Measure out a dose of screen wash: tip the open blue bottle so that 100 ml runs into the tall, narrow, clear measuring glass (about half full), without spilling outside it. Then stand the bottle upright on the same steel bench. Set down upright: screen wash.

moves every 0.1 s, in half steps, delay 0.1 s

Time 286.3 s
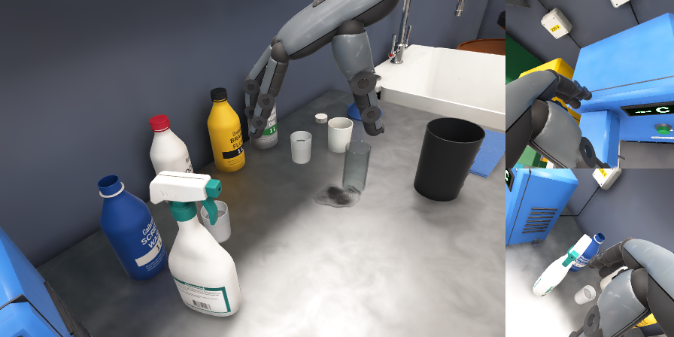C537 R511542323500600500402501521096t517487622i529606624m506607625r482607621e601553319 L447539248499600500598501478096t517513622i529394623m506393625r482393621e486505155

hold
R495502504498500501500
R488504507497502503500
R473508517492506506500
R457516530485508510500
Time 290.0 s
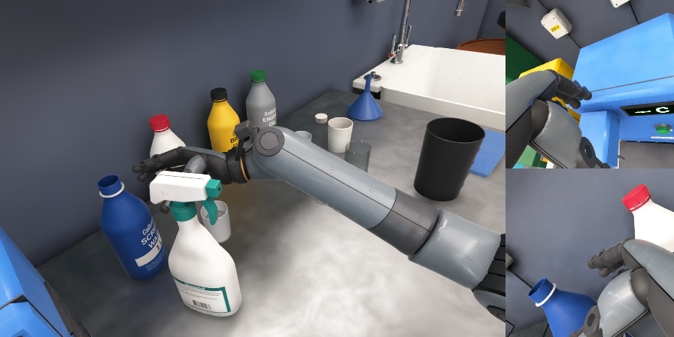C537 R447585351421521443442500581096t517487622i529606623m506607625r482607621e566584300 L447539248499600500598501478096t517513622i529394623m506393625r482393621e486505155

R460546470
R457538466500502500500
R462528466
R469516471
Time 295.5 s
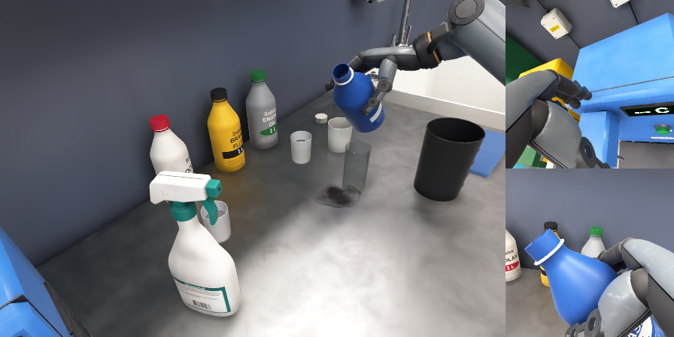C537 R548577402445582485445478581073t518506623i529602625m506591625r483593621e613568308 L447539248499600500598501478096t517513622i529394623m506393625r482393621e486505155

R561558518514502489500
R548550515511502491500i500488503r499497500
R536538509509502492500i500488503r499497500
R522524505i500489502m500491499r499497500
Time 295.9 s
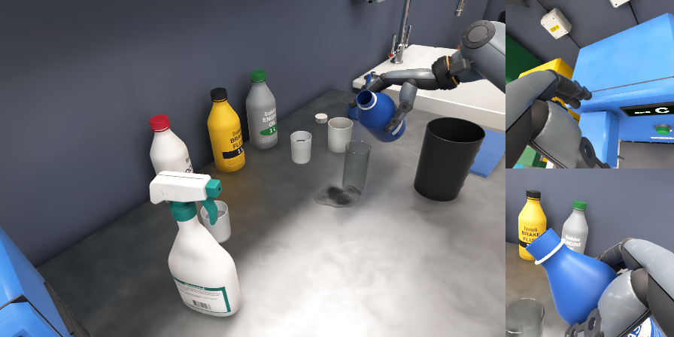C537 R561590406451587493445475579073t518507624i529601625m506591625r483593621e614571306 L447539248499600500598501478096t517513622i529394623m506393625r482393621e486505155

R514514501503502495500t502532495i500489502r499497500
R506502501i500489502r499497500
R502496499i500488503r499497500
Ri500489503r499497500
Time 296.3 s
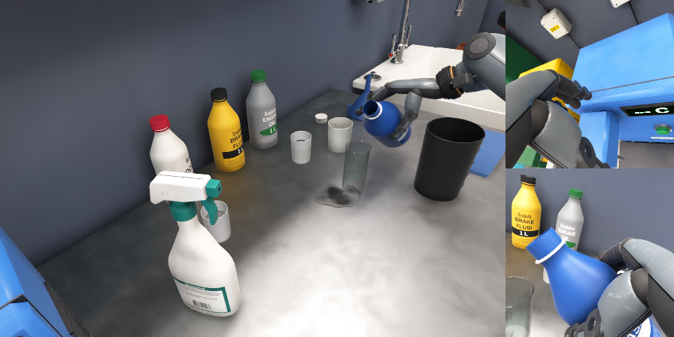C537 R563593407453588495445475580073t518506623i529602625m506591625r483593621e615571305 L447539248499600500598501479096t517513622i529394623m506393625r482393621e486505155

Ri501489503r499497500
Ri501489502r499497500
Ri501489503r499497500
Rt501531496i501489502m500489499r499496500
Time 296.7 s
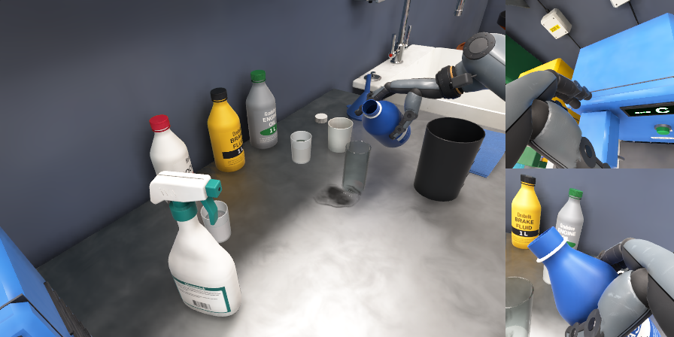C537 R563593407453588495445475580071t518508623i528601625m506592625r483594621e615571305 L447539248499600500598501479096t517513622i529394623m506393625r482393621e486505155

R502492496i501490502r499495501
Rt501531494i499485501m500485498r500495500
hold
hold
